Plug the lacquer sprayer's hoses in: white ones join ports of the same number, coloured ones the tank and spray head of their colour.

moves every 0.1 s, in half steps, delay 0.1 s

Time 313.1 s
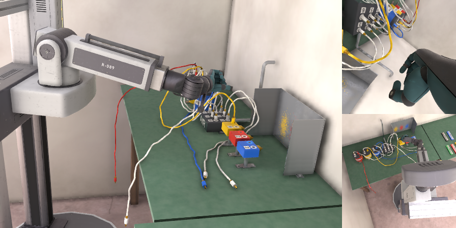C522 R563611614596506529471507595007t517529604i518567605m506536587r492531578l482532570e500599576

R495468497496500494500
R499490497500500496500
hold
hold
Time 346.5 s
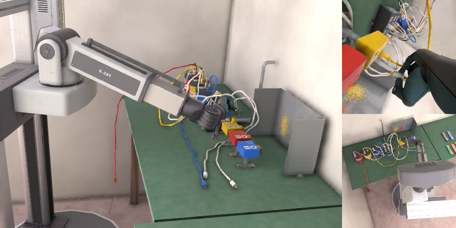C522 R576640609592510537463500593000t516537603i519558604m507533571r492529565l483531557e518623570

hold
hold
hold
hold
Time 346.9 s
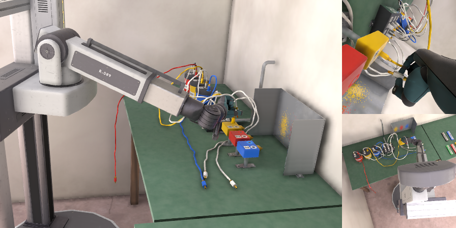C522 R576640609592510537463500593000t516537603i519558604m507533571r492529565l483531557e518623570

hold
hold
hold
R495516497t504521486i505479483m500500499r500500498
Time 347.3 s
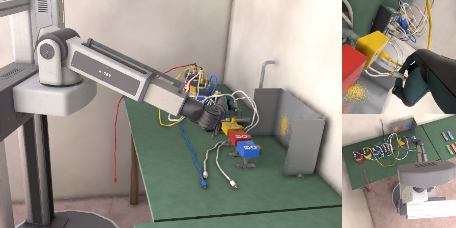C522 R576640609592510537463500593000t516537603i519558604m507533571r492529565l483531557e518623570

R490530497t504519487i504480484
R496534498t504518488i504481485
R503530499t504517489i504482486
R505524498i504482487
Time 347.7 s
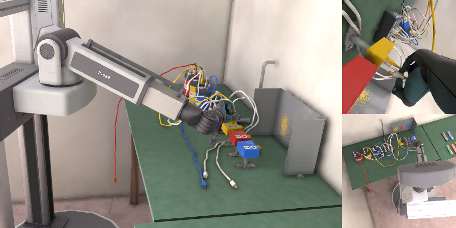C522 R575648609592510537463500593000t516537603i519558604m507533570r492529564l483531557e517628570

R504518500t504516490i504483487
R504514500
R503510499t503516490i504483488
R503508499
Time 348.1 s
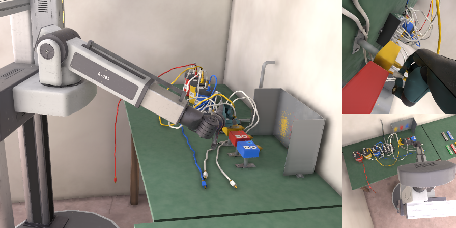C522 R576650609592510537463500593000t516537603i519558604m507533570r492529564l483531557e518631570

R504508497
R507508499
R509506500
R509506500
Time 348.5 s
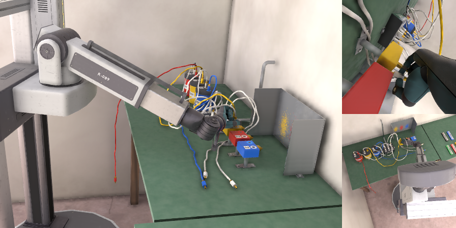C522 R576651609592510537463500593000t515537603i519558604m507533570r492529564l483531557e519632570

hold
hold
hold
hold
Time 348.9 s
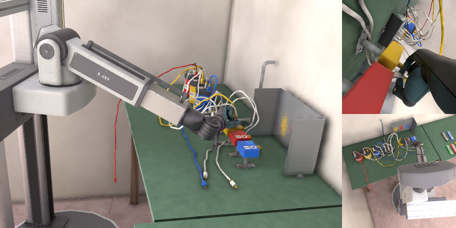C522 R577651609592511537463500593000t515537603i519558604m507533570r492529564l483531557e519632570

hold
hold
R508506497t505518488i505481485m500500501
R512508495t506527479i507474475r499500499l501500502
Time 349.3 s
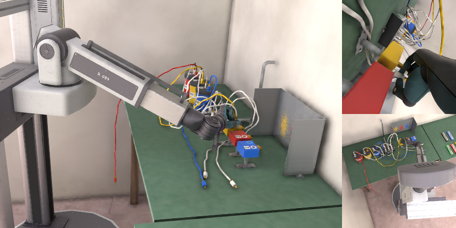C522 R577651609592511537463500593000t515537603i519558604m507533570r492529564l483531557e519632570

R512512495t507530475i508472471l501500501
R510516494i508472470
R510520494t507528477m500500499
R507520495t508526480i509470468
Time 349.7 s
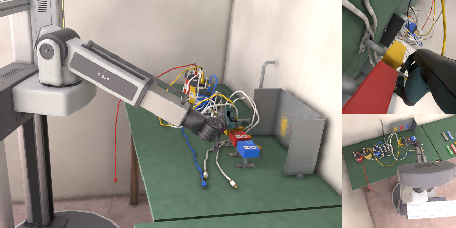C522 R578653609592511537463500593000t514542600i518562605m507533570r492529564l483531557e521634569

R506522496t508524482
R506524496t509524480i509468469
hold
R504518496
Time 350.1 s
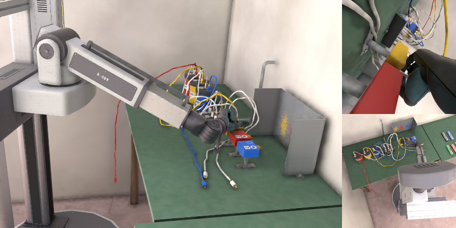C522 R578654609592511537463499593000t513543599i518562604m507533570r492529564l483531557e521635569

hold
hold
hold
hold
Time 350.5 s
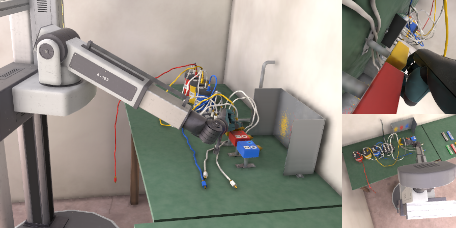C522 R579655608592511537463499593000t513543599i518563605m507533570r492529564l483531557e521635569

hold
R504514497t509522483i508469471l500501500
R501508498t505512493i504482489r500500499l501500500
R501502498t500499500i500501500r501500500l500499500
R501500498r500500501l500499500
R501500498r499500500
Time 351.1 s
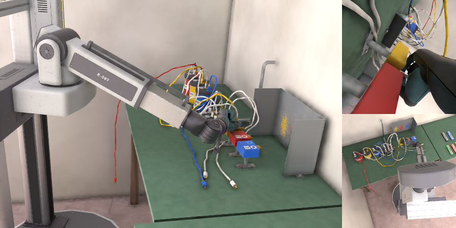C522 R578654608592511537463500593000t512542599i518564605m507533570r493529564l483530556e521635569

R500488500t500500501i500500499r499500500
R497476501t500499500i500501500
R496470503t500497500i500503500
R495472502t500497500
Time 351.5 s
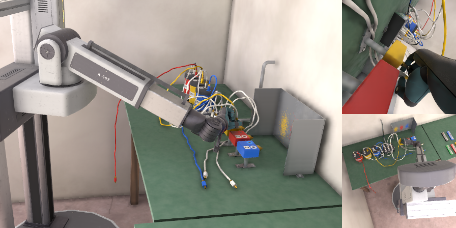C522 R578650609592511537463500593000t512540600i518566605m507533570r492529564l482530556e520631569

R498484499t500497500i500501500m500500501l500501501
Rt502495502i500499500m500501507r500500503l500501505
R501500498t503494503i500498500m500501511r500501506l501501507
Rt504495503i500498500m499502511l500502512
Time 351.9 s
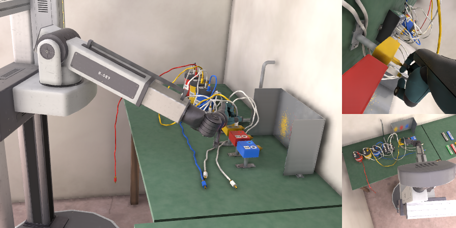C522 R577648609592511537463500593000t513535601i518567605m507533574r492529566l482531559e519629569

Rt503496503m499503508l500502509
Rm499502506r500501503l500502511
Rm500501503r499501503l500503510
Rt501502500i500497499m500501503r499501505l500502505
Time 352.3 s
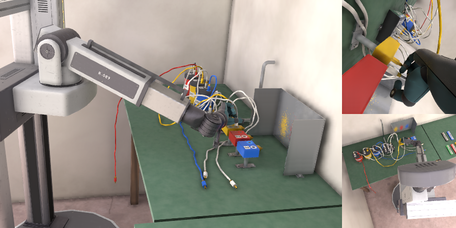C522 R577648609592510537463500593005t517531604i518566605m506535584r492530573l482532570e519629569

R500504500t501505500i501495499l501501500
Rl501499497
R503502499i500495499
Ri500496499r500500501
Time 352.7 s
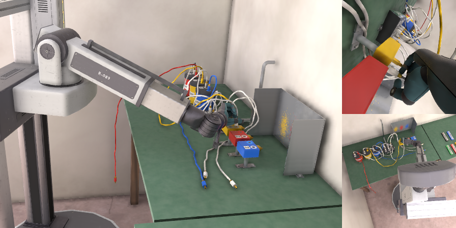C522 R577648609592510537463500593000t518535604i519561604m506536586r491531577l481533572e519630569

R501502498t500501500i501496499
Rt500502500i500501500
Rt500503500
Rt500504500
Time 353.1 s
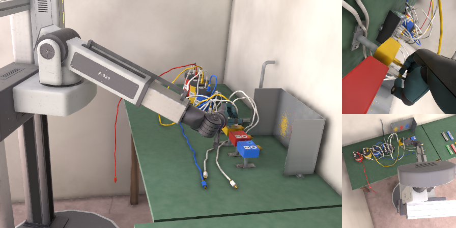C522 R577649609592510537463500593000t518537604i519560604m506536586r491531578l481532571e519630569

hold
Rt500502499i500498499
Rt501509493i502489494m500499498r500500497l501500498
Rt503516487i504482488m500498496r500499496l502499496
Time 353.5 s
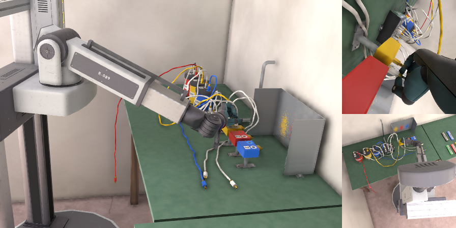C522 R577649609592510537463500593000t517539604i519560604m506536586r491531578l481532571e519630569

Rt503520484i505479484m500498496r500499496
Rt503520485m500498496r500499496l502500496
Rm500498496r500499496l502500496
Rm500499496r500499496l502500496
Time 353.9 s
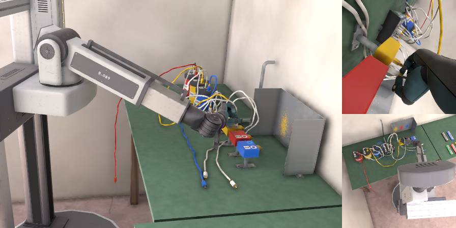C522 R577649609592510537463500593000t518541602i519557603m506534582r492530573l482531566e519630569

Rt503520485m500499496r500499496l501500496
Rm500499496r500499496l501500496
Rm500499496r500499496l501500496
Rm500499496r500499496l501500497
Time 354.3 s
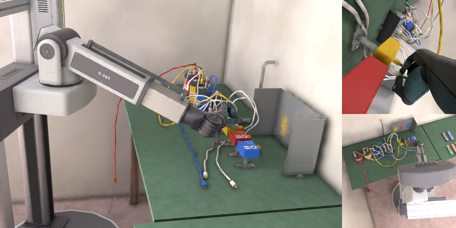C522 R577649609592510537463500593000t518541603i519558603m506533577r492529569l483531560e519630569

Rm500499496r500500496l500500497
hold
Rm500500497r500500497
hold
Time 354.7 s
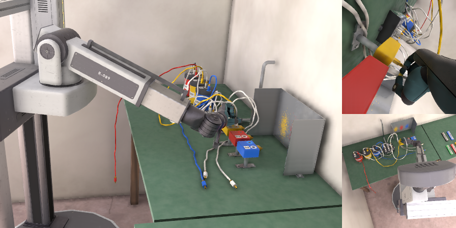C522 R577649609592510537463500593000t518541603i519558603m507532572r492528565l483531557e519630569

R504500497
R504502496
R505506494
R504508496
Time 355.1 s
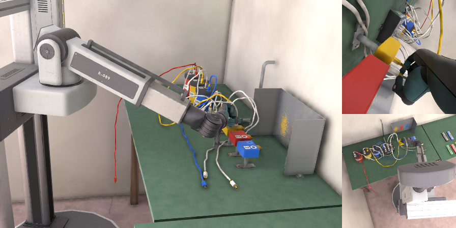C522 R578649609592510537463500593000t518541603i519558603m507532571r492528564l483531556e520630569

R504512496
R506514496
R506516496
R504518496
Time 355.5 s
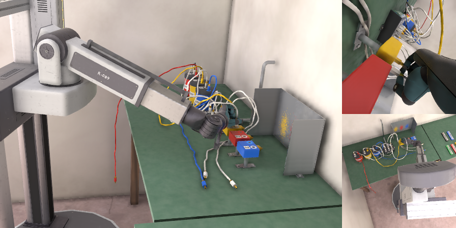C522 R578649608592511537463500593000t516542601i519558604m507532571r492528564l483531556e521631569

hold
R504516497
hold
hold
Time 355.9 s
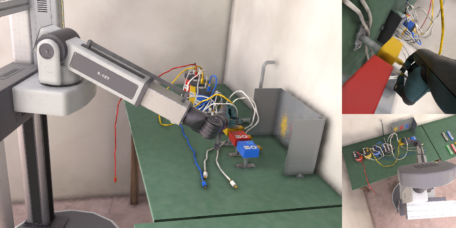C522 R578650609592511537463499593000t516543600i519559604m507532571r492528564l483531556e521631569

hold
hold
R503516495
R504516496
R504516496
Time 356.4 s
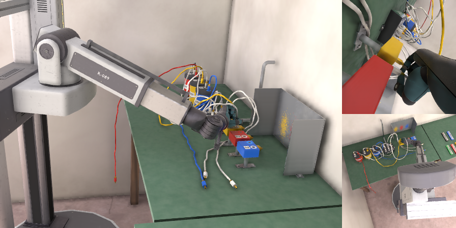C522 R579650608592511537463499593000t516544600i519559604m507532571r492528564l483531556e521631569

R504516496t504517489i505479482m500501499r500501499
hold
R500512496
hold
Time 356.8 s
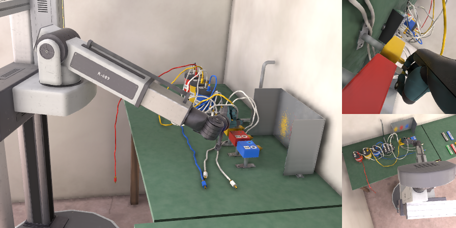C522 R580651608592511537463499593000t516547599i519557604m507533570r492529564l483531556e522632569

R497512496
hold
hold
hold
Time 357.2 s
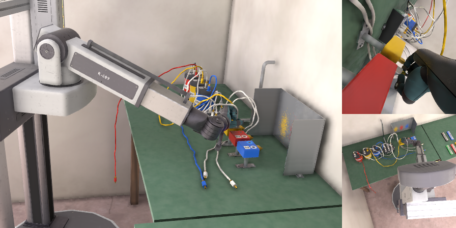C522 R580651608592511537463499593000t516547599i519557604m507533570r492529564l483531556e522632569

hold
R498514495t504513491i505482485
R499516493t504511493i504483487
Rt504510494i504484488
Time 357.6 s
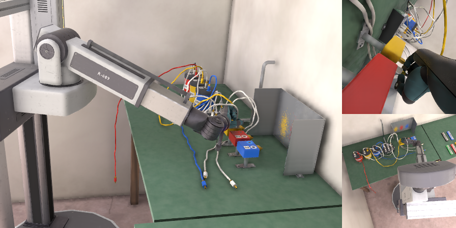C522 R580651608592511537463499593000t517547600i519557604m507533570r492529564l483531556e522632569

R500516496t503509494
R499516497t503509494i504485488
Ri504485489
R497516496t503508495
hold
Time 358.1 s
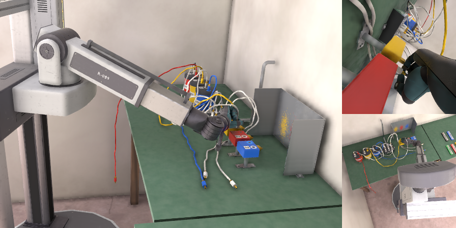C522 R580651608592511537463499593000t517546600i519558604m507533570r492529564l483531556e522632569

R498516495i503486489
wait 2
R497506496t502506496i503488491m500500501r499500500l500500502
R496500498500500500500t501497501i501496496m500500506r499500506l501499505
R496498498t500487504i499506500m500502509l500500509
R493498496t500484504i499509501m500502510r499502512l500502512
R473494486t500485503i499510501l499503510
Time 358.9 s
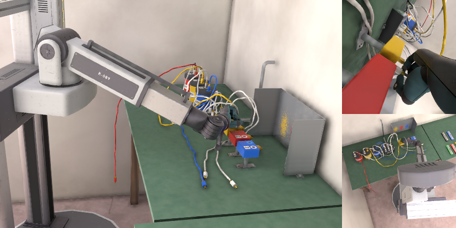C522 R580650608592512536463499593000t517539603i518561604m507533577r492529570l483530562e521631569

R453484478t500492501m500501503r500502505l500503508
R443464476t500497500i499502500m500501503r500501502l500502505
R446444477i500499500m500501503l500501503
R461426485
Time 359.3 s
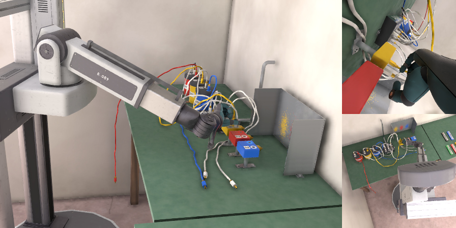C522 R568643604592511537463499593008t517528604i517568605m507535583r491532579l482533571e510624566

R477416488m499501503r500500499l500500501
R484412492499500497500l500500499
R482410491498500495500m500501503r500500498
R479416489497498492500
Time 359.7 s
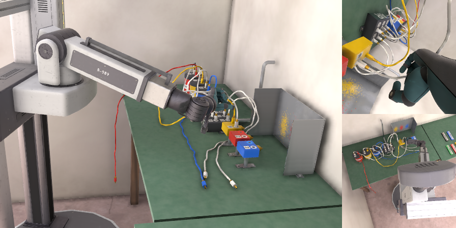C522 R563624602593510536463501593008t517528604i518567605m506536586r491532579l481533571e504608565

R479424489495498488500
R482438491495500488500
R484450492496500491500
R491472495496498494500
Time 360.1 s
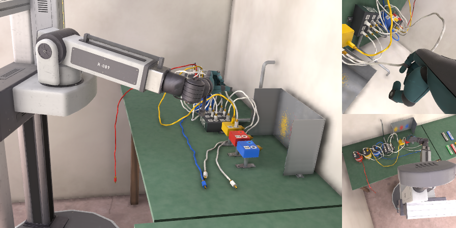C522 R559610600593506537463507593008t517528604i518567605m507536587r491532578l481533570e499597564

hold
hold
hold
hold
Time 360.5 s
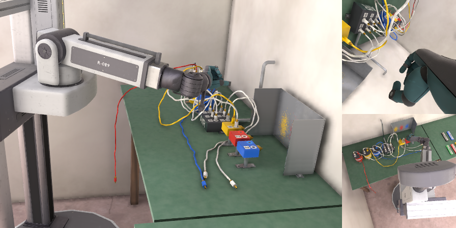C522 R558608600593504538462509592008t517528604i518567605m507536587r491532578l481533570e499596563

hold
hold
hold
hold
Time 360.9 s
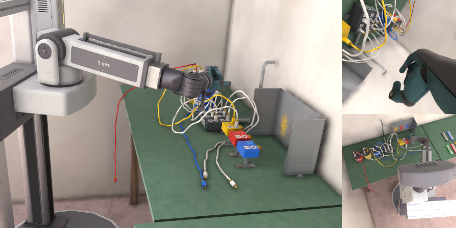C522 R558608600593504538462509592008t517528604i518567605m507536587r491532578l481533570e499596563

hold
hold
hold
hold
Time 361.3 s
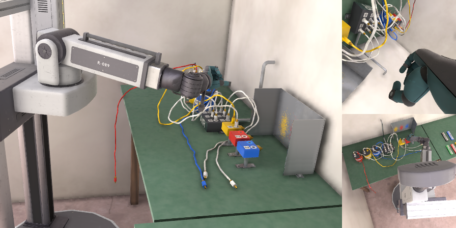C522 R558608600593504537462509592008t517528604i518567605m507536587r491532578l481533570e499596563

hold
hold
hold
hold
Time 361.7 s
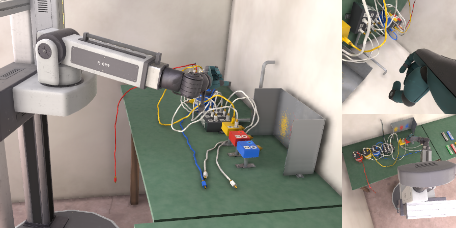C522 R558608600593504537462509592008t517528604i518567605m507536587r491532578l481533570e499596563

hold
hold
hold
hold
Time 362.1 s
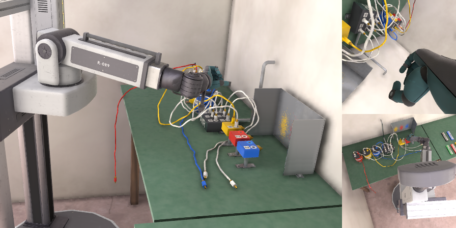C522 R558608600593504537462509592008t517528604i518567605m507536587r491532578l481533570e499596563

hold
hold
hold
hold
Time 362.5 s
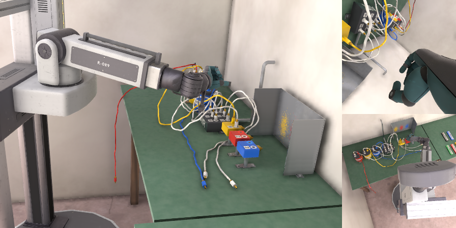C522 R558608600593504537462509592008t517528604i518567605m507536587r491532578l481533570e499596563

hold
hold
hold
hold
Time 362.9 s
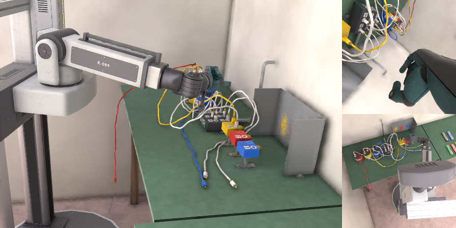C522 R558608600593504537462509592008t517528604i518567605m507536587r491532578l481533570e499596563

B497501500
B489502500
B480504500
R496496500 B470506500
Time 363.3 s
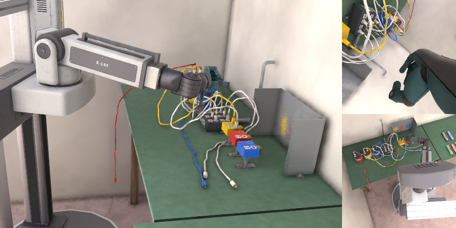C522 R553608602593504538462509592008t517528604i518567605m507536587r491532578l481533570e495596565

B461507500
B453508501
B446510501
B442512500
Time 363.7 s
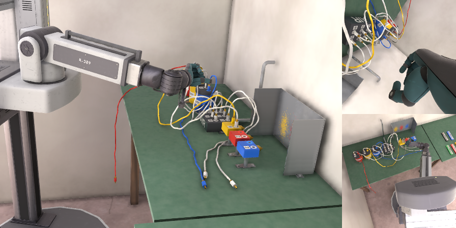C522 R535608608593504538462509592008t517528604i518567605m507536587r491532578l481533570e476596571

B437512500
B434512501
B434513501
B433513501
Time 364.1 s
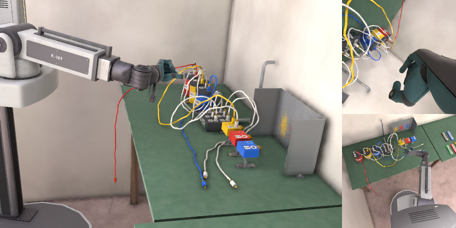C522 R508608617592504538462509592008t517528604i518567605m507536587r491532578l481533570e449596580

B435512500
B438512500
B442511501
B449510501
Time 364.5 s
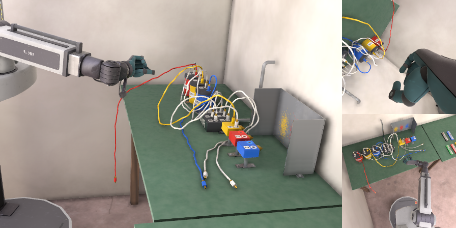C522 R481608626592504538462509592008t517528604i518567605m507536587r491532578l481533570e422596589

B456508500
B464507500
B473505500
B482504500
